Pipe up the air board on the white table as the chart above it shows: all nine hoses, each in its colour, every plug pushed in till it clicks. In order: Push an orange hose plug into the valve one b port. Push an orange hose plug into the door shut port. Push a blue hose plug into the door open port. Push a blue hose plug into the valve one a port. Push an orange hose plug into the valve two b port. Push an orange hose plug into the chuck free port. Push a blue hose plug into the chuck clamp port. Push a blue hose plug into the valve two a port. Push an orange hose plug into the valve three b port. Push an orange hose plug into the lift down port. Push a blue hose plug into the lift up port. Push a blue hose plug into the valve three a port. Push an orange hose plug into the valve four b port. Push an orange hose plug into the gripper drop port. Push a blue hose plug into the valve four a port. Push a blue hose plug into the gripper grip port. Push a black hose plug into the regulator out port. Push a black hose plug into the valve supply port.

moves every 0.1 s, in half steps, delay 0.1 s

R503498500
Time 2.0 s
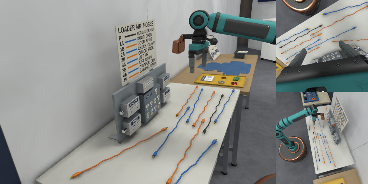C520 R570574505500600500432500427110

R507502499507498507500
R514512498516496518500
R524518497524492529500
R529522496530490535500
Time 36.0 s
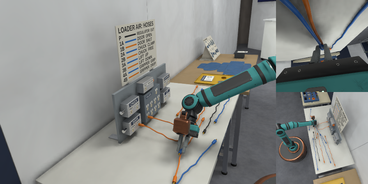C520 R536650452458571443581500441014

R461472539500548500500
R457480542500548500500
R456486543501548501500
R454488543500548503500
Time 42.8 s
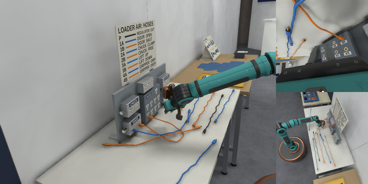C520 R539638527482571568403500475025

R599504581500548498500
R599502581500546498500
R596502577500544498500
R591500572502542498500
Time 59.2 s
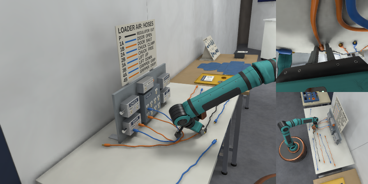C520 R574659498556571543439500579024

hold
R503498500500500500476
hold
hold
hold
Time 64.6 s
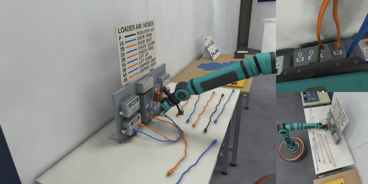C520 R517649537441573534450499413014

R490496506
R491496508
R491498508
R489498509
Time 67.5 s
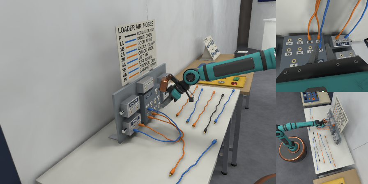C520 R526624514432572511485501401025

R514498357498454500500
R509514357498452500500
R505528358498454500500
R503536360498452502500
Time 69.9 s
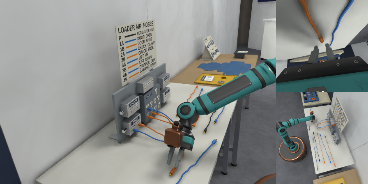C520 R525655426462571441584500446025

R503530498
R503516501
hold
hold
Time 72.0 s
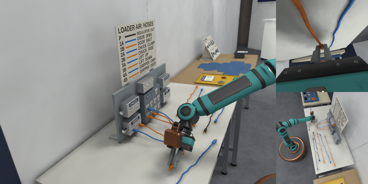C520 R524650429456571445578499437014

R482442556501546502500
R478448562501546501500
R477452566501546501500
R476454568502546501500
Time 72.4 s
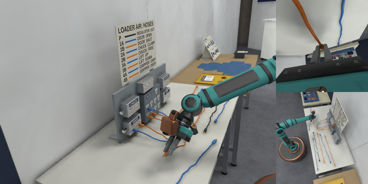C520 R520641439443571459558499418014

R476456569502548501500
R476458570500548500500
R475462570500548500500
R474462571502546501500
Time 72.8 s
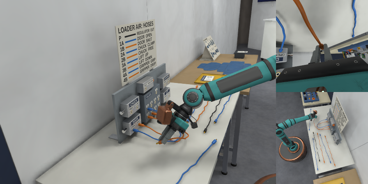C520 R515634450434571476533499406014

R473462571502546501500
R472462571502546501500
R471464572502546500500
R470466571502546500500
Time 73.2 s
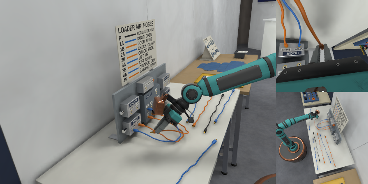C520 R510628464430571497503499400014

R469468570502546500500
R466468570500548500500
R465468569502548502500
R461472568502548500500
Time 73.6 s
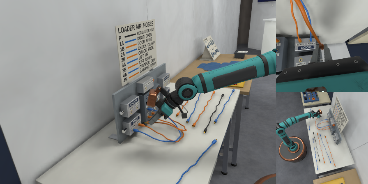C520 R504623475431571514479499402014

R457474565502546502500
R453478559502542499500
R451484552500536500500
R456490539502524499500
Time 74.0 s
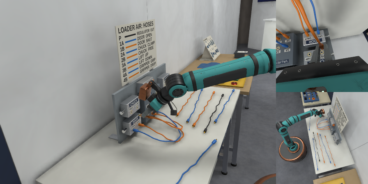C520 R496620485437571531456499410014

R467494528
R481496515
R492496507501502502500
hold
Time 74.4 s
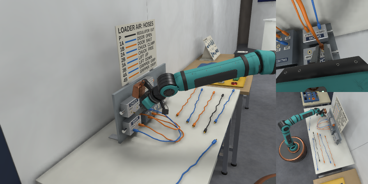C520 R491619489439571535451500413014

R502498499
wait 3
R499496503
R496496505
R492496507
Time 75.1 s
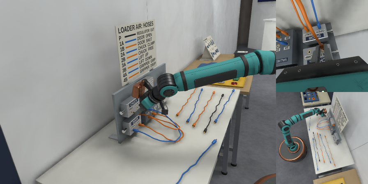C520 R491619489439571535450500413014

R490498506
R490496506
R491496508
R491494508
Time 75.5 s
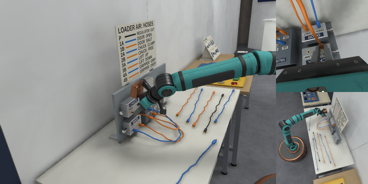C520 R488619490439571535450500413014

R491496508
R489498509
R489498509
R487498510
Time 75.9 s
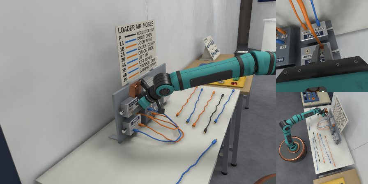C520 R487619491439571535450500413014

R485498511
R484498512
R485498511
R503498501501500502500
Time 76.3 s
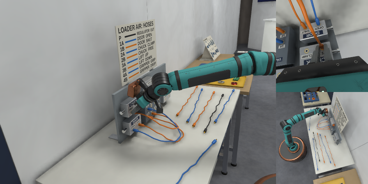C520 R486619491440572535450500413014

hold
hold
hold
hold
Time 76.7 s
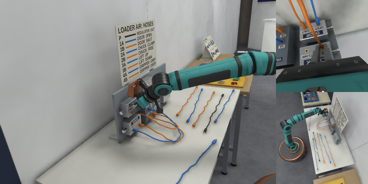C520 R486619491439571535450500413014

hold
R503498501500500500514
R504498500500500500511
R506496499
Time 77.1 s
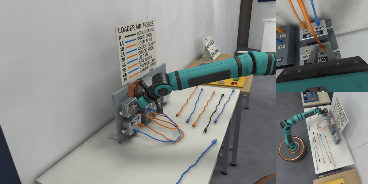C520 R486620491439571535450500413024

R510492497
R517478493501498502500
R529462490501494502500
R555452499498482501500
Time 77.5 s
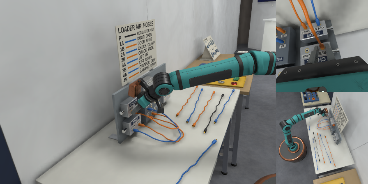C520 R488617490439571535451500413025

R579454513498470501500
R595474534500460500500
R599492547500456500500
R597512557500454500500
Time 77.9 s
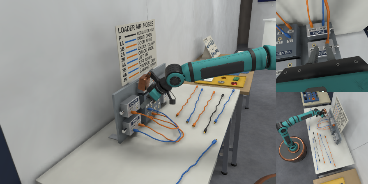C520 R502612495433571521470500405025

R596522560500454500500
R595532561500454500500
R592536562500454500500
R589540562500454500500
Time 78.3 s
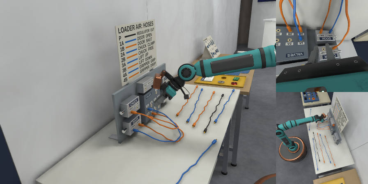C520 R520618506430571500500500400025

R588542561500454500500
R588544561500454500500
R588546562500454500500
R587546562500454500500
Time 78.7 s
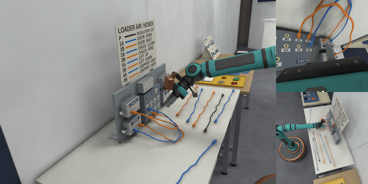C520 R533625516431571483524500403025

R586548560500454500500
R586548561500454500500
R586550560501452498500
R586550561499452497500
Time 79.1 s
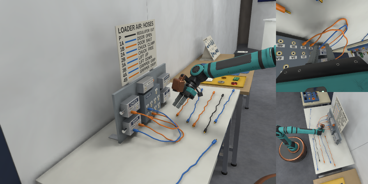C520 R550635528439570463553501415025

R587548561499454497500
R585544559499456497500
R584540554500456497500
R571532546500462497500
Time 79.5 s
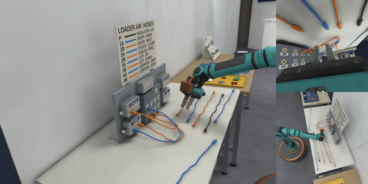C520 R562641537449570450571500429025

R557526537500470497500
R536514522
hold
hold
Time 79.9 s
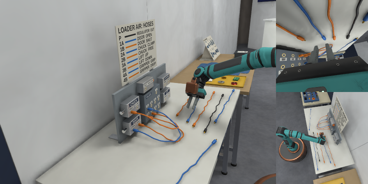C520 R570645542456570444579500439025

R502498499502498499500
hold
hold
R488510474500490500500
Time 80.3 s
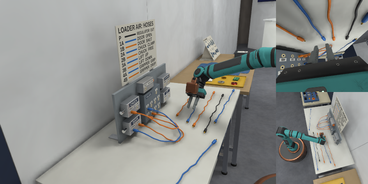C520 R570645542457571444580500439025

R474524449500480500500
R465540434500470500500
R467548435500470500500
R479548454500478500500
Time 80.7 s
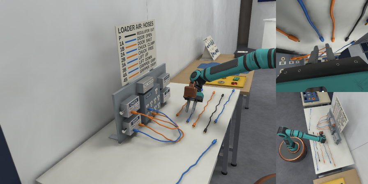C520 R565651533466571438587500451025

R490544474500488500500
R497534490500494500500
R501526497
hold
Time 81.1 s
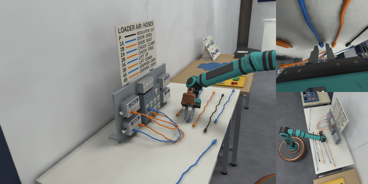C520 R563658530469571436590500456025

hold
hold
hold
R502498499500500500476
hold
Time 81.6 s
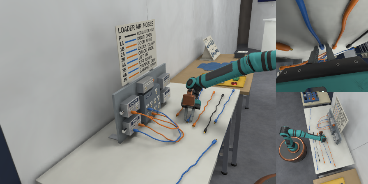C520 R563659530470571436590500457023

hold
hold
R499486498500504500500
R498462496500512500500
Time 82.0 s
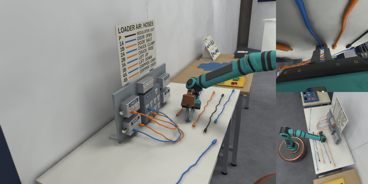C520 R563658530469571436590499456013

R488442490500522500500
R477432481501534502500
R464434472501542502500
R454442465501548502500
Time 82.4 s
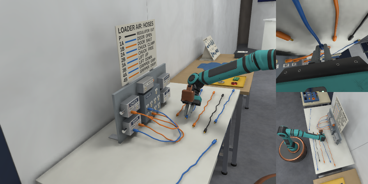C520 R560649527459571443581499442013

R447448461500550500500
R443452459500550500500
R441456457501550501500
R439456457500548503500
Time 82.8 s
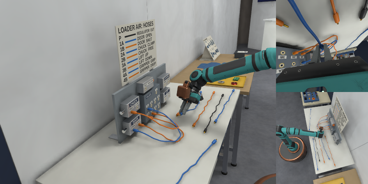C520 R549640520443571459558499418013

R440458457500548503500
R439460458501548503500
R439462457502550501500
R438462458502550501500
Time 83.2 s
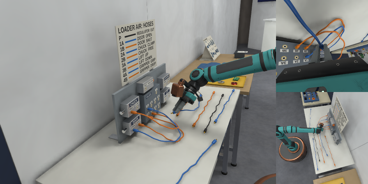C520 R539634514435571474536499407013

R437464459500550500500
R435466458499548502500
R435466459502548502500
R433464460502548502500
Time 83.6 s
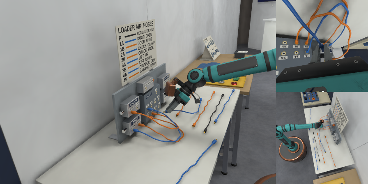C520 R527628506430571497504500400013

R432464463502548502500
R430466464500548502500
R428468469500550502500
R426468476500550502500
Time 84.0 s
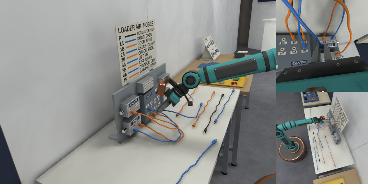C520 R514623500432571517475500403013

R425472486500548502500
R429478499501544502500
R437486509501534502500
R452490515500522500500
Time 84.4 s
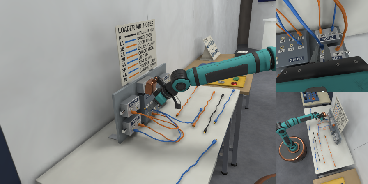C520 R503620499437571532454500411013

R469494514
hold
hold
hold
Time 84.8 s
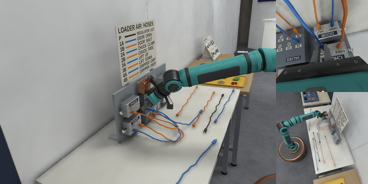C520 R499620501439571535450500413013

R503496501
hold
R499496503
R496496505
R492496507
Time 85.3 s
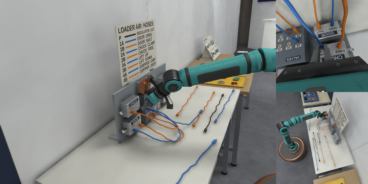C520 R498619501439571535450500413013

R492496507
R492498507
R492498507
R491498508
